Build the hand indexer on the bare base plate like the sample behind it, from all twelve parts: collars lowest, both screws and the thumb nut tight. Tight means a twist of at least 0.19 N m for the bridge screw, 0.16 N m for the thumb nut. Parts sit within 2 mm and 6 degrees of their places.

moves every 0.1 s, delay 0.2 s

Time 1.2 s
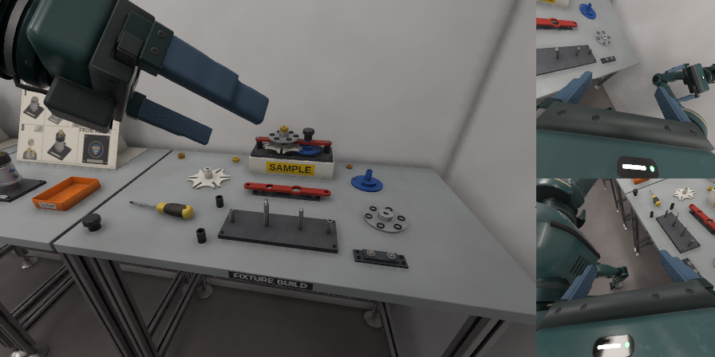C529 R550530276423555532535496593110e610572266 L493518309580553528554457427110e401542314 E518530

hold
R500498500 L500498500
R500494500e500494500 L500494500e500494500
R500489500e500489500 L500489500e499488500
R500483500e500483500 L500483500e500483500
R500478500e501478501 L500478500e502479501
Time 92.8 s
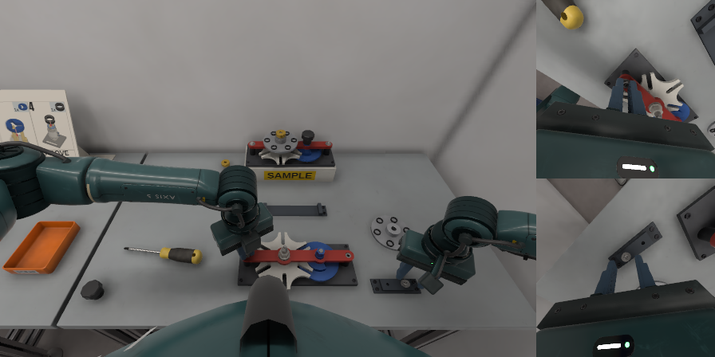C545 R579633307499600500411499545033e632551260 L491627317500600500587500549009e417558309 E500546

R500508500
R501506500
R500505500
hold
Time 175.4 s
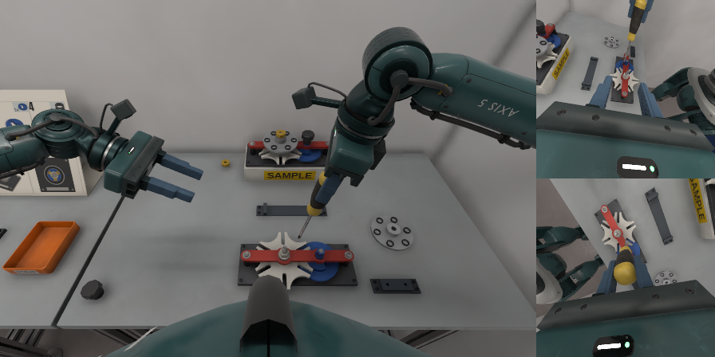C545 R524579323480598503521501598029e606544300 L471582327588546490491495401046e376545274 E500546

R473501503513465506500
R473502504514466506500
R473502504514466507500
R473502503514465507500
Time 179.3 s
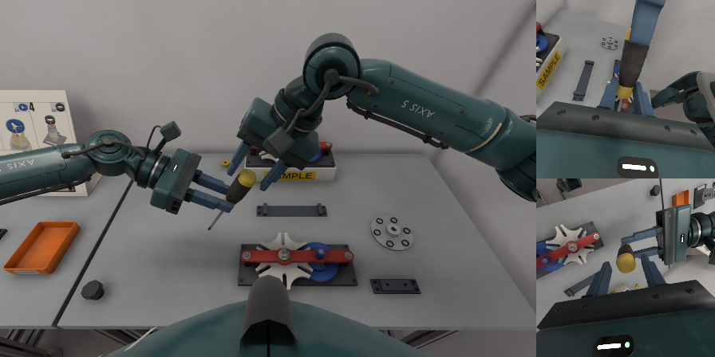C545 R494573327450587501414450511055e590551308 L487590325588546490491495401027e382550283 E500546

R530515505490532498500 L473529498503502518500
R531521506489535497500 L463540498503502525500
R532522506489535497500 L456546497504502529500
R532522506489535497500 L454546497505503531500e500486502
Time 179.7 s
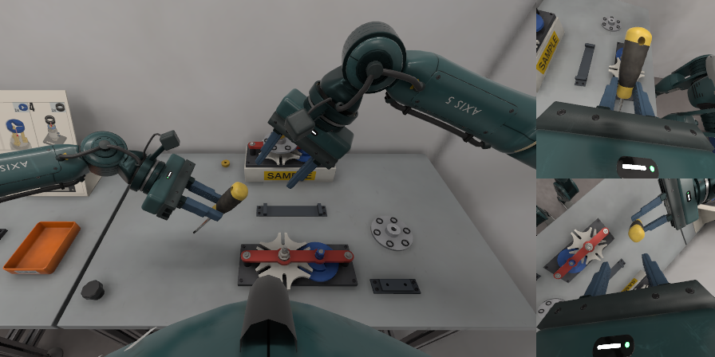C545 R507574329454588509423455546056e599549303 L479599324579561490489497401027e381548282 E500546

R532522506489535497500 L454546497505503531500e502487505
R533521506489535497500e518500486 L453545497505503531500
R533522505489535497500 L454544497504503530500
R532521505489535498500 L457541498504502529500
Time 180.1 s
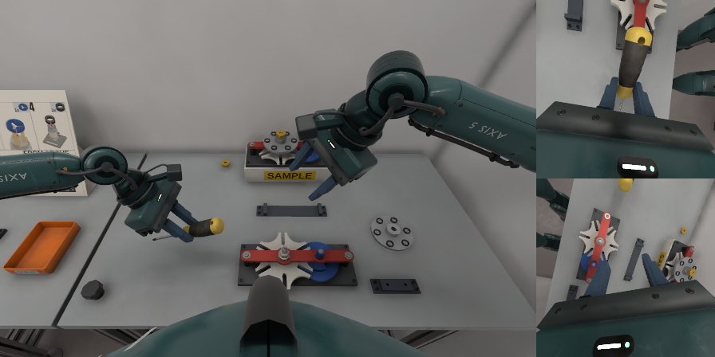C545 R520582331463592515455468584056e608550297 L460618323545589493487499401027e381542282 E500546

R533522504489535497500 L467537499504502523500
R533521505489535497500 L482531499502501512500
R533522505491535498500 L493524499
R532522505494536500500 L497516499
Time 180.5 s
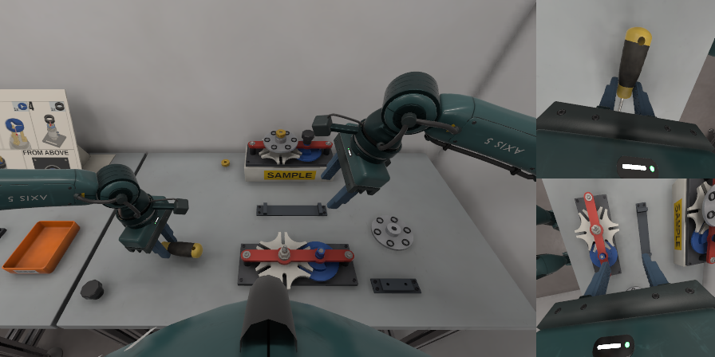C545 R534591333474595516501483599056e614551291 L444634323511599498483500401027e383542286 E500546

R532521505497536501500 L500507500
R532520506499536502500 L501502500
R532521506500536502500
R532521506501536502500
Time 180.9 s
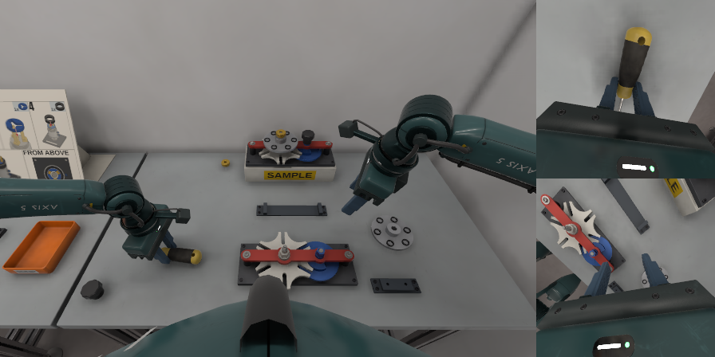C545 R547600336482596520551491586056e619553285 L443639323510599498484500401027e385545288 E500546

R533521506501537502500
R533521506501537502500
R532521506501537502500
R533521506501537502500e505501490
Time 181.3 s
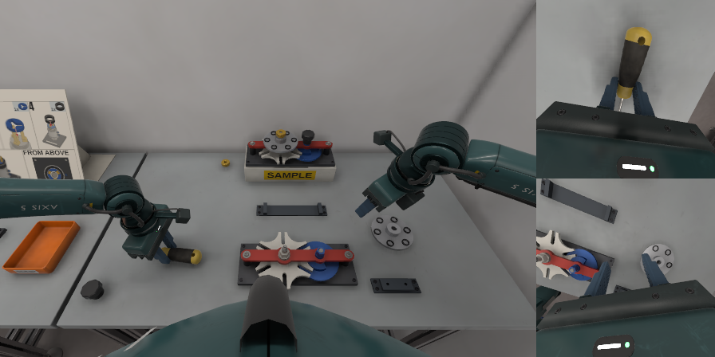C545 R561609338492596528587494549056e624555277 L443639323510599498484500401027e385545288 E500546

R533520506501537502500
R533520505501537502500
R529521503500535503500
R525522503500531502500
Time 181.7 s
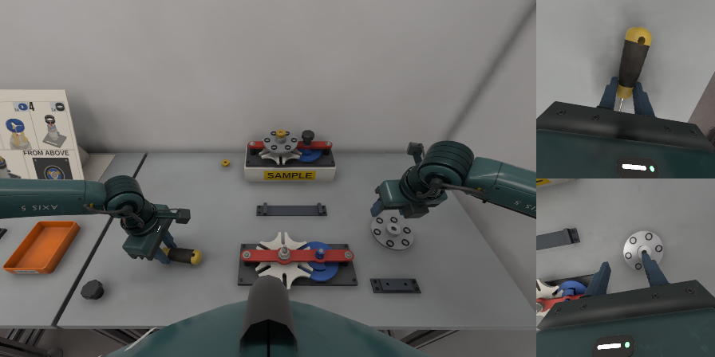C545 R574618340504595530600497497056e626557272 L443640323510599498484500401027e385545288 E500546

R518522503500523501500
R510523501500511500500
R505519500500503500500
R502512501
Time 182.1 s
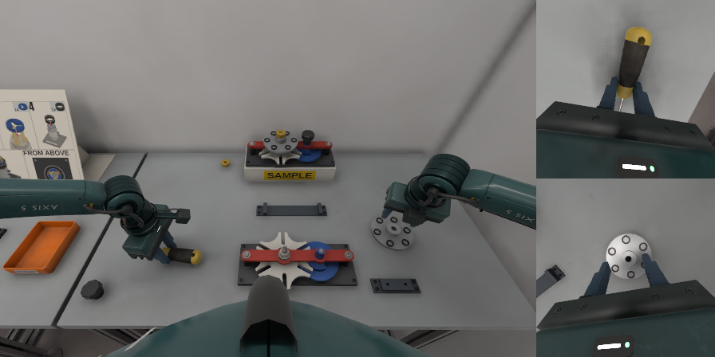C545 R584627342512595527591500459056e626560271 L443640323510599498484500401027e385545288 E500546

R501505501
hold
hold
hold
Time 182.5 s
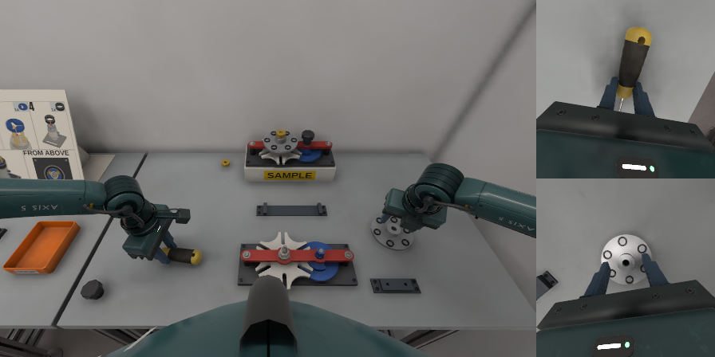C545 R585631342513595527591500459056e625562271 L443640323510599498484500401027e385545288 E500546

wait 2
R499508501 L501502500500500500511
R499515501 L501501500
R499516500
R500510500500500500460 L500497500
R500505500501500500460 L500488499
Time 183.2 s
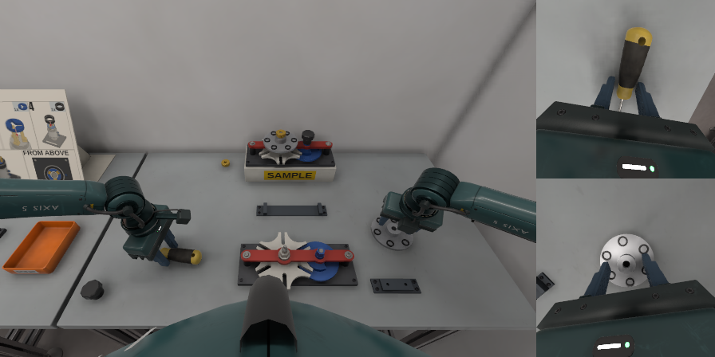C545 R584635342513595527591500459056e625563271 L443640323510599498484500401038e385545288 E500546

R500502500500500500460 L500478500
R500500499500500500460 L501473500
R500500500500500500464 L500475500e496486496
L500484500e498490498
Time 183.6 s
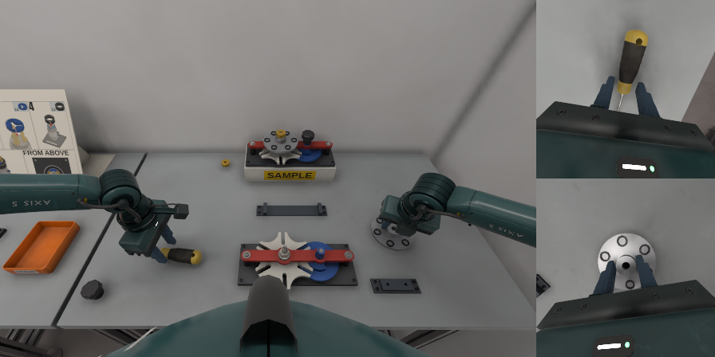C545 R584637342512595527591500459034e624564271 L443634323510599498484500401038e384544287 E500546

hold
hold
hold
R499488500 L501487502
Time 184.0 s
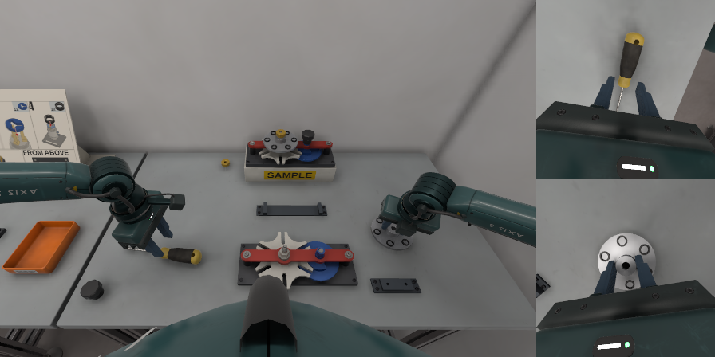C545 R584637342512595527591500459034e624564271 L443628323510599498483500401038e383540285 E500546

R496476499500499500500 L503476507500499500512
R483469496500494500500 L507476521502491498500
R469472491500488500500e500491506 L511487535503481495500
R457477488500483500500 L514497548504475493500
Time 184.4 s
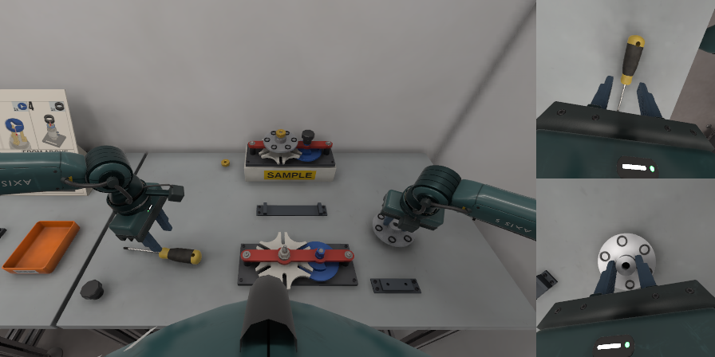C545 R583631341512595528592500460034e625563271 L444622325510599498485500401047e382538285 E500546

R452482486500481500500 L517502555504473493500
R449486485500480501500 L518504558505472493500
R449486485500480501500 L517505558505471493500e524507523
R449485485499481500500 L516505558506471492500e526507523
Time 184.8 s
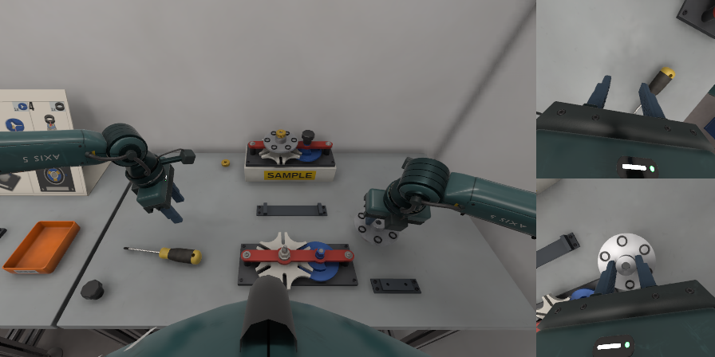C545 R565622336506595530599499483034e624561274 L451621345518598508521504402050e388539292 E500546

R449485485499481500500 L516504558506471492500
R449485485500480501500 L517504559506471493500
R449485484500480501500 L517504559505471493500
R450485484500481501500e472501526 L516504558505472493500
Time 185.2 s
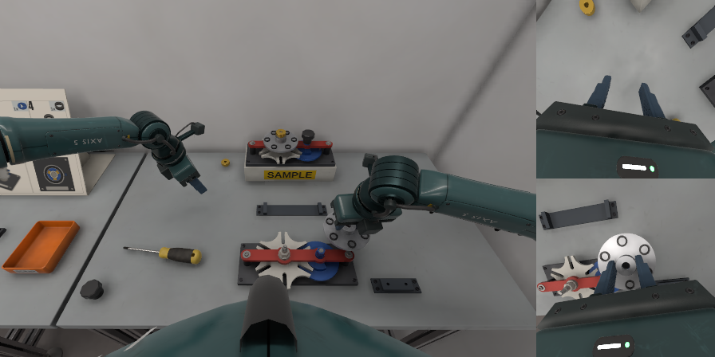C545 R544615330497595530599500512034e617564283 L458623369521595523559506420050e399542301 E500546

R449486484500480500500e469500527 L515504558506472493500
R450487485500479500500e466500526 L513506554506471493500
R455491486500480500500e469501522 L512509547505473494500
R469501490500487501500 L508515532504483496500
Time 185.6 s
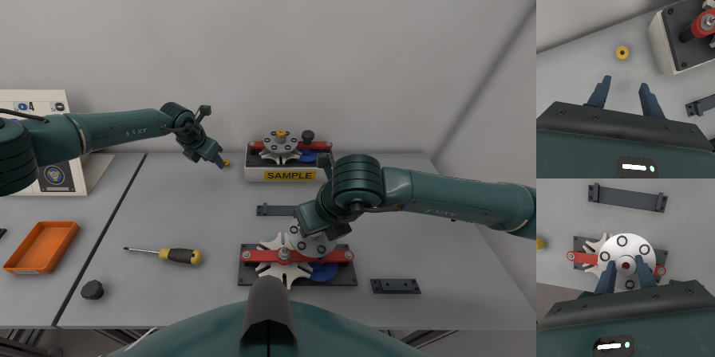C545 R523610323488595528592500540034e605565294 L465625393518591537587503450050e416548310 E500546

R483511495 L504520517
R493512498 L500517507
R497506499 L501509503
hold
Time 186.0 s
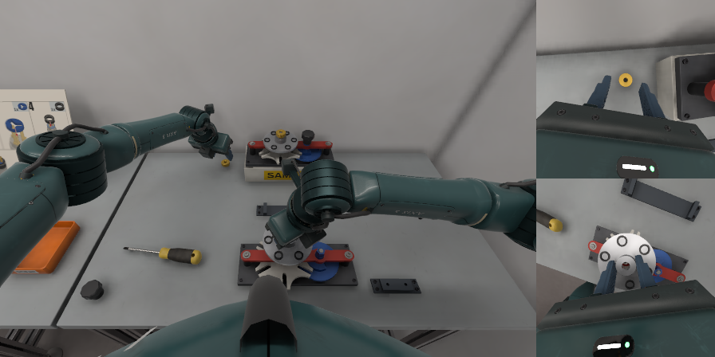C545 R511611320484595526585500553034e595567300 L467631404515589543595499469050e435556313 E500546

R500500499 L500501500
L500501500500499500500
hold
hold
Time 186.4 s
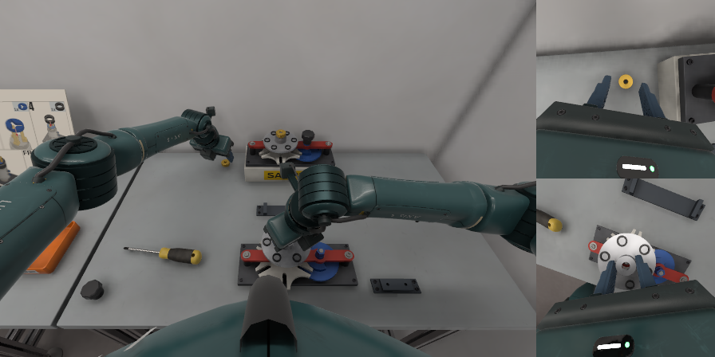C545 R511612320484595526585500553034e595568300 L468633405515589544595500469050e438558313 E500546

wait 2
R500506500500500499500
R499513500
R499517500501500499500
R499516500
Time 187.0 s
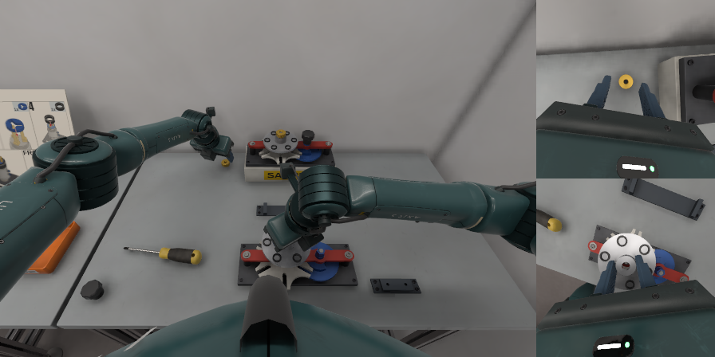C545 R511613320484595526585500553034e595568300 L468633405514589544595500469050e438559313 E500546

R500513500
R501509500
hold
L500500500
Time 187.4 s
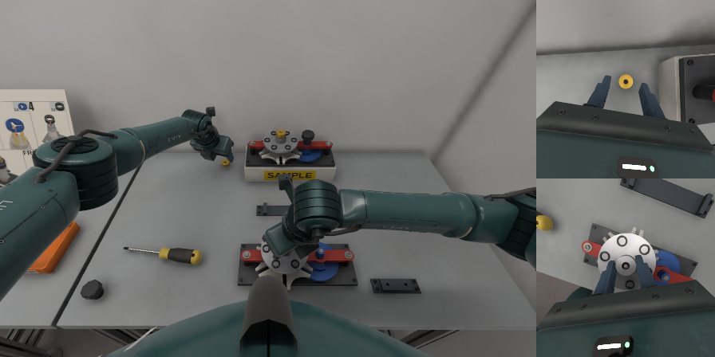C545 R511620320485595527585498553034e594571299 L468633405514589544595500469050e438559313 E500546

hold
hold
R500503499
R499503499
R499503499499498500500
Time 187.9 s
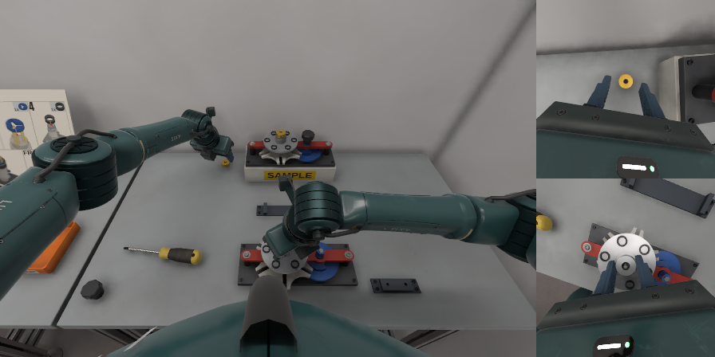C545 R511620320485595527585499553034e594571299 L468633405514589544595500469050e438559313 E500546

R500503498499497500500
R502503498499501500500
R503502498500505500500
R502500500500502500500
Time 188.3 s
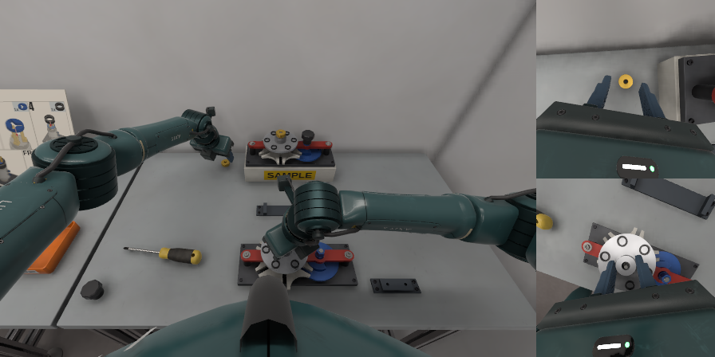C545 R510620320484595526584499554034e594571299 L468633405514589544595500469050e438558313 E500546

R502499501500496499500
R501499502
R500499503500500499500
R499499502500504500500
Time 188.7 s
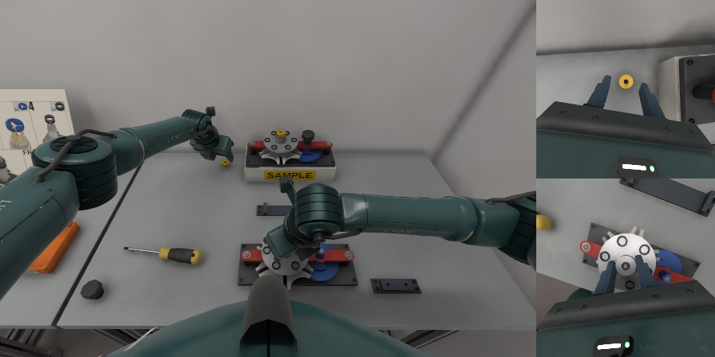C545 R511621320484595527584499554034e595572298 L468633405514589544595500469050e438558313 E500546

R498499501500505500500
R498499500500499500500
R498499498500494500500
R500499498500497500500
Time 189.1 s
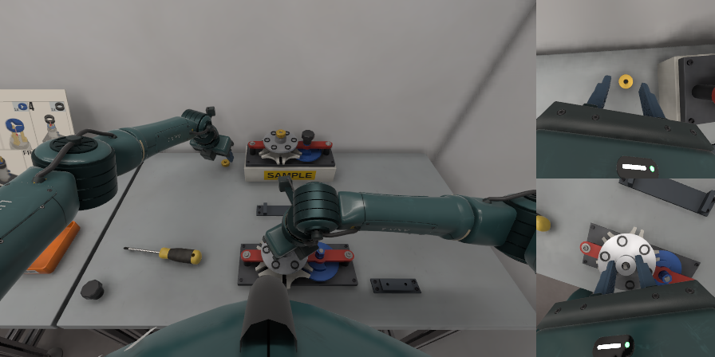C545 R510621320486595526586499551034e594572299 L468633405514589544595500469050e438558313 E500546

R501499498501503500500
R501500500
R501500501500500500500
hold
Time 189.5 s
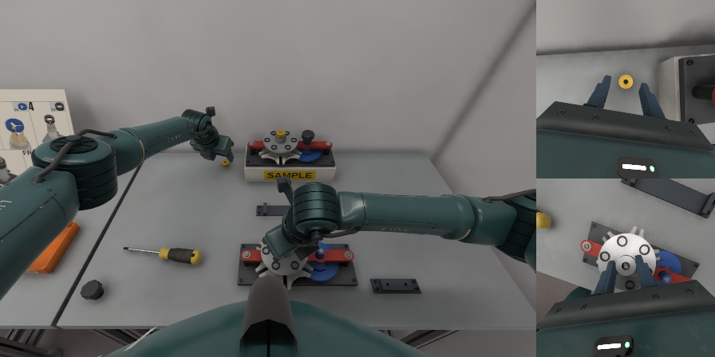C545 R510621320485595526585498553034e594572299 L468633405514589544595500469050e438558313 E500546

hold
hold
R500503500
R500506500
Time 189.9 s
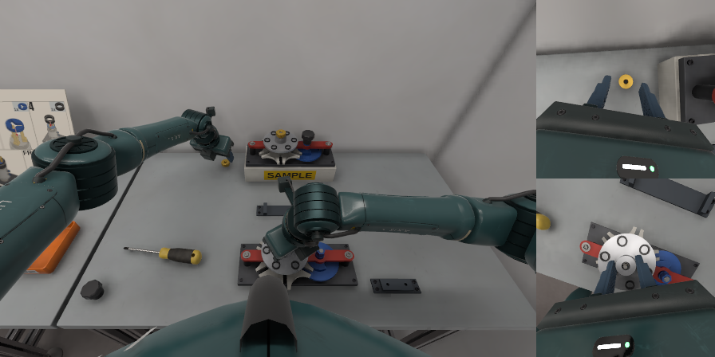C545 R511621320485595526585498553034e594572298 L468633405514589544595500469050e438558313 E500546

R500507500
R500505500
hold
hold
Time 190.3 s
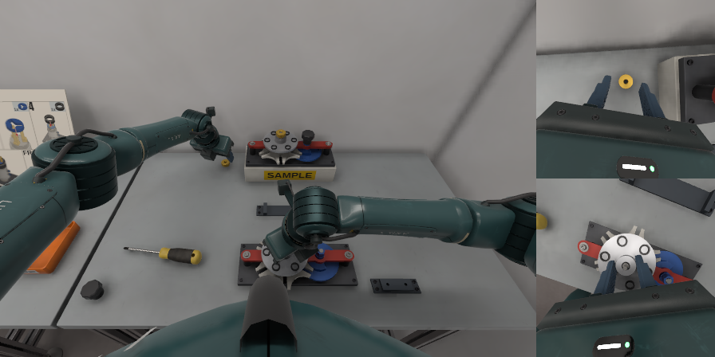C545 R511623320485595526585498553034e594573298 L468633405514589544595500469050e438558313 E500546

hold
R500502500499500500510 L501509502
R500501500 L503517503
L503518502
R500498500 L501512501501500501460
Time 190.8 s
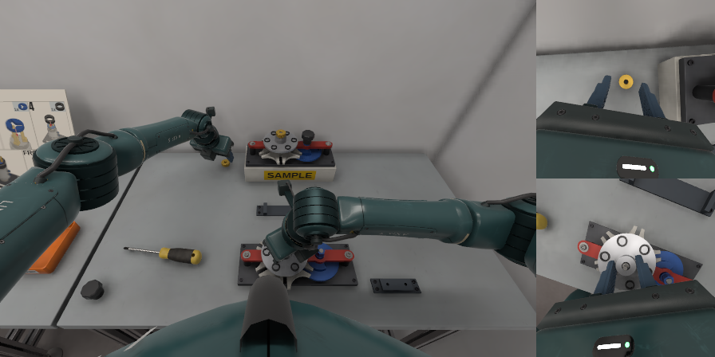C545 R511623320485595526585498553038e594573298 L468634405514589544595500469050e440559313 E500546

R500493500 L499506500501500501460
R500488500 L499502500500500500460
R500485500 L499500500500500500462
R500486500
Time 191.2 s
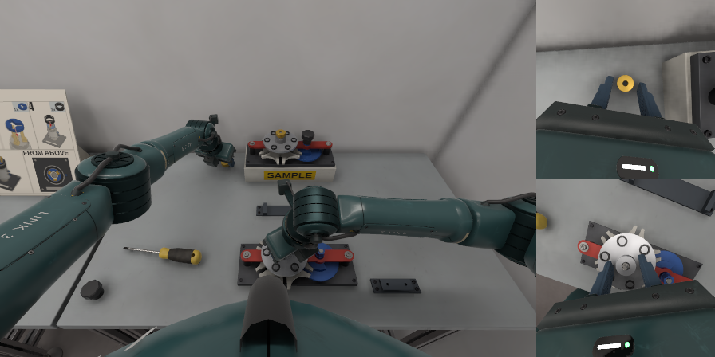C545 R511622320485595526585499553044e594573298 L469639406514588544595501469038e449564312 E500546

R500492500
hold
hold
hold
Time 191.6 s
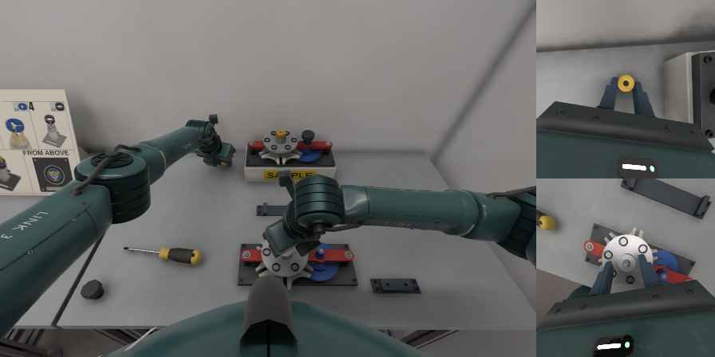C545 R511617320485595526585499553044e594571299 L468639406514588545595500469026e448564312 E500546

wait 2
R506493502500502500506 L501488501
R513488504501504500500 L501476500
R524488507501507500500 L503466495
R534494508500510500500 L507466487
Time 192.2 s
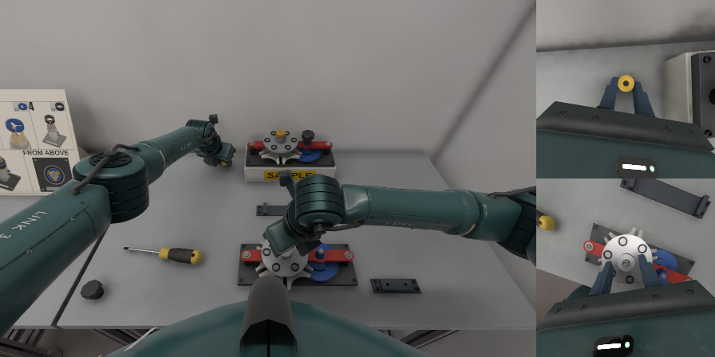C545 R512616320485595526585499552047e595570299 L469638406514589544595500469026e446563312 E500546

R541496510500513500500e532489482 L511468480500502499500
R547497511500514500500e534487478 L517476467500508499500
R550496513501515500500e535485475 L523484456499512500500
R552497512500515500500e533487472 L525489451499512500500
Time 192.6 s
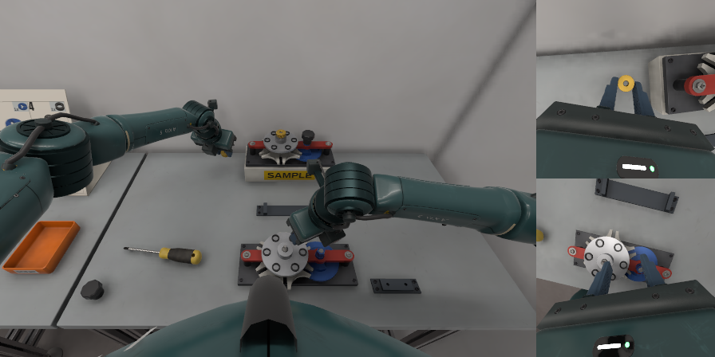C545 R524613323489595528591499540050e605566294 L471625401514588545595501469026e430551314 E500546

R553496513500516500500 L526490450499511500500
R553496513500516500500 L526491450499510500500
R552496513501516500500 L526492450499510500500e488486496
R552496513501516500500 L526491451500510499500e491487496
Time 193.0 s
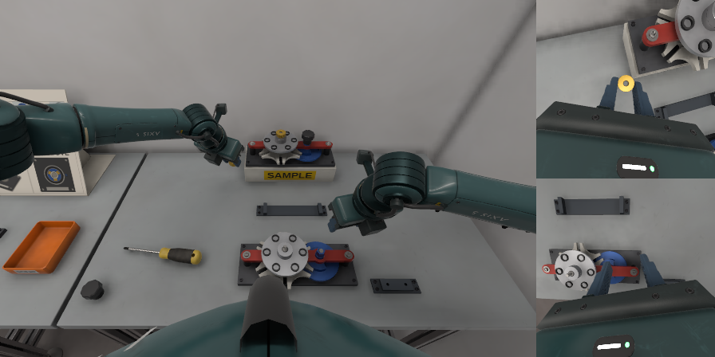C545 R546611329495595531598499519050e619561282 L480619382521588542589501454026e417542311 E500546

R552496513501516500500 L526491451500510500500e493491497
R553496513500516499500 L526491450499510500500e496492498
R553496513500515499500 L526491450499510500500e501491500
R553496512500515500500 L525492450500510500500
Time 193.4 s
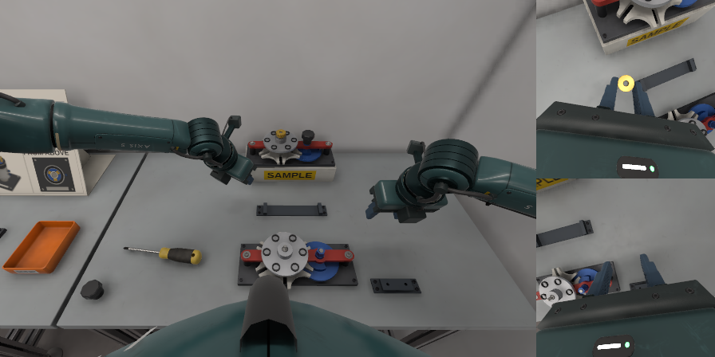C545 R568610334501595532600500496050e627555271 L490615361526588538582501442026e413537309 E500546

R552496513501516500500 L526491450500510500500
R549500512501516500500 L526490451500510500500
R542507510501514500500 L525492450499511500500e513495505
R527515506500508500500 L525494451499511500500e515497506
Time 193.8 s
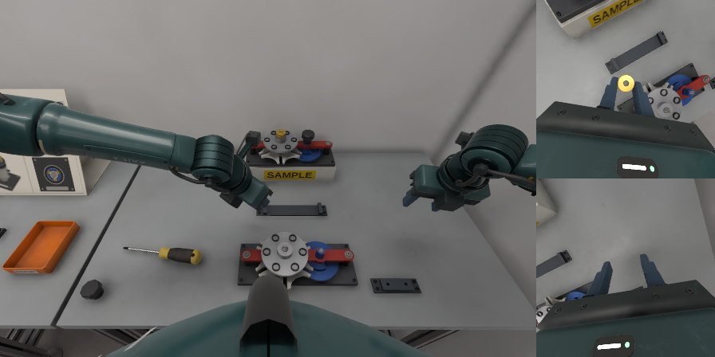C545 R590607339508595531597500474050e632550263 L500611340532588534573501431026e413534310 E500546

R512518502 L521499457500509500500e516503506
R503512500500500499500 L514510471500506500500e514511505
L507515487e508512504
L502512496e503508501
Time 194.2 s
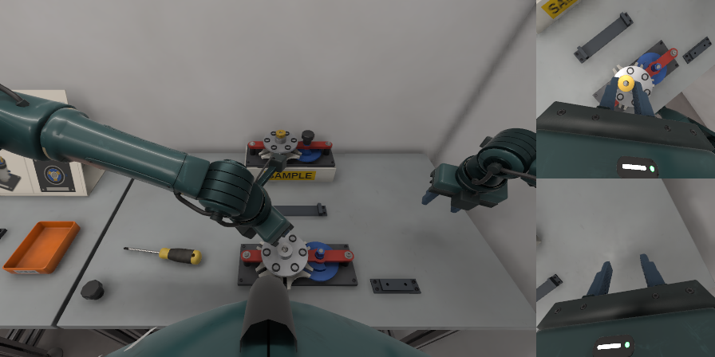C545 R602613342512595530592500462050e632550260 L509608320536589529562501422026e419534312 E500546

L501506498e500503501
L500503499
hold
hold
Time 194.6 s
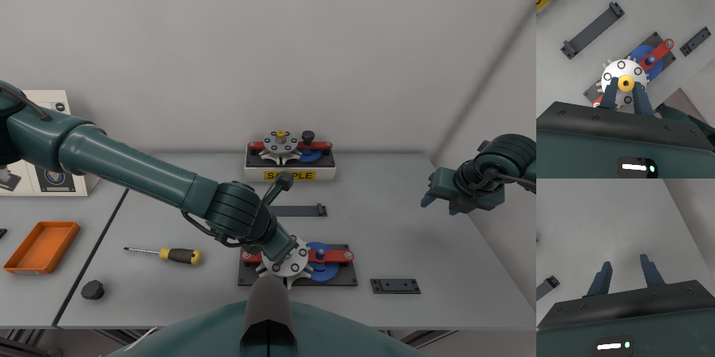C545 R602614342513595530592500462050e632551260 L511613316537589528560501420026e422538313 E500546

hold
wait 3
L500505500
L501510500
L501511499
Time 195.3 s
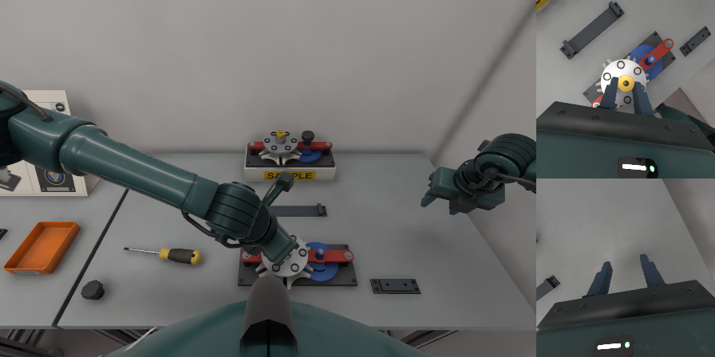C545 R602614342513595530592500462050e632551260 L511614316537589528560501420026e422538313 E500546

L501508500
L500504500
hold
hold
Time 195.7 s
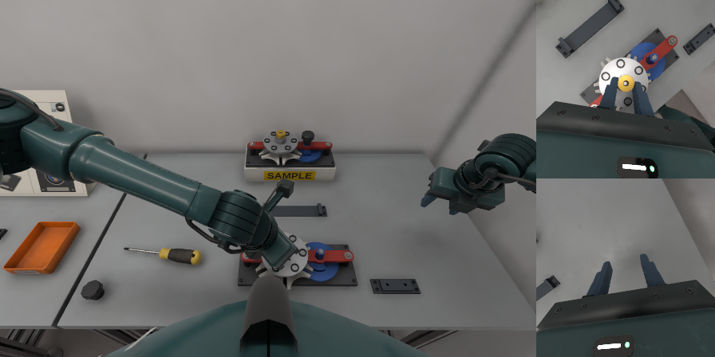C545 R602614342513595530592500462050e632551260 L511618316537589528560501420026e422541313 E500546

L500502500
L500504500
L500504500
hold
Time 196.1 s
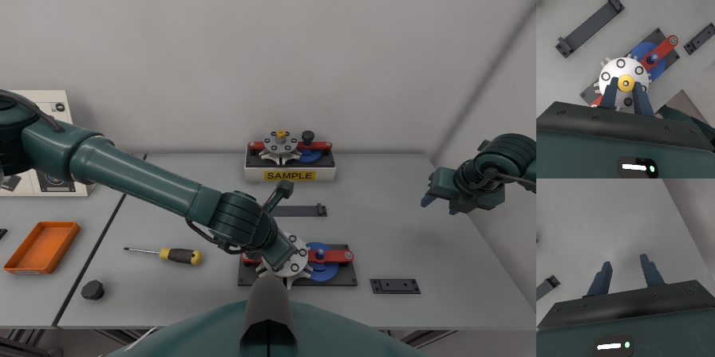C545 R602614342513595530592500462050e632551260 L511618316537589528560501420026e422541313 E500546

hold
L500501500499500500510
L500501500499500501500
L500501500495500506500
R500500500 L501502500491500512500
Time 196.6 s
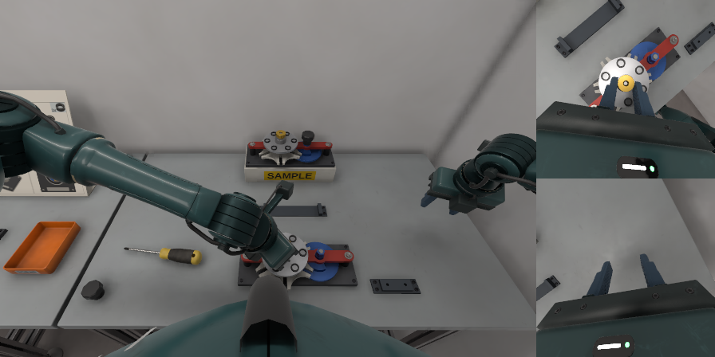C545 R602614342513594530592500462050e632551260 L511619316537589528560500420031e422542313 E500546

L502502501486499518500
L501502501482499522500
L501501500483500520500
L500500498487497515500
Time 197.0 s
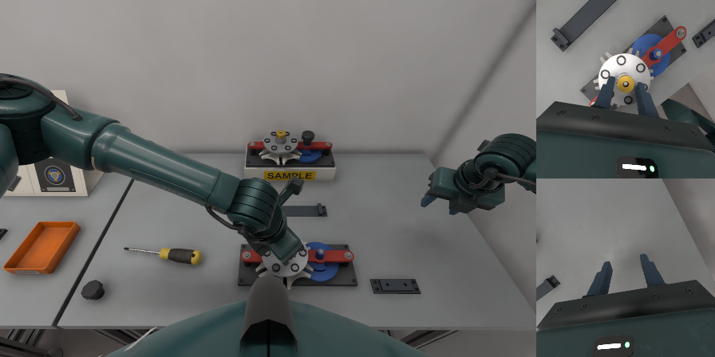C545 R602614342513594530592500462050e632551260 L511620316522596517561501420036e430538315 E500546

L500500498492479508500e518499501
L500500499497460502500
L500500500500449500500
L500500500501448500500
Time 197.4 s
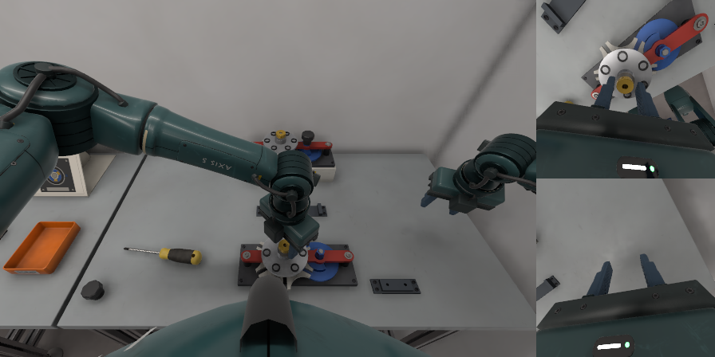C545 R602614342513595530592500462050e632551260 L512620316500600499569500428036e442536316 E500546

L500500500500448500500
L500500500500448500500e501499500
L500500501500447500500
L500500500501451500500
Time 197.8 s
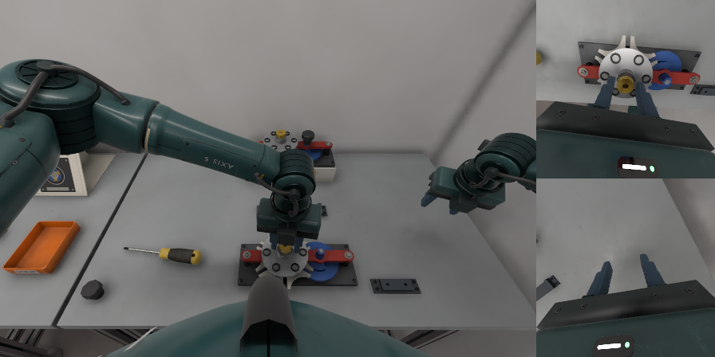C545 R602614342513595530592500462050e632551260 L512620316499600499600501492036e442536316 E500546

L500500500500468499500
L500500500500487500463
L500500500500498500500
hold
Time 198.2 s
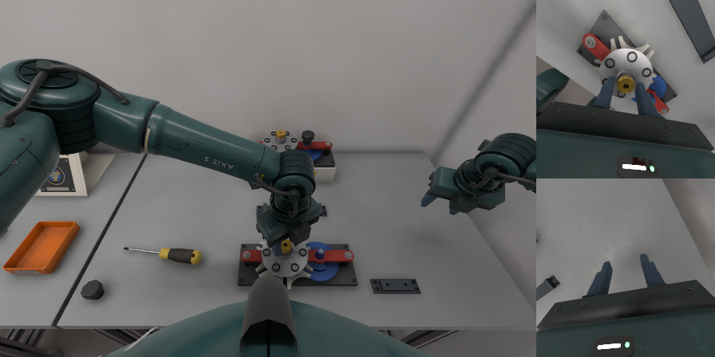C545 R602614342513595530592500462050e632551260 L512620316500600499584501554036e442536316 E500546

hold
hold
hold
hold
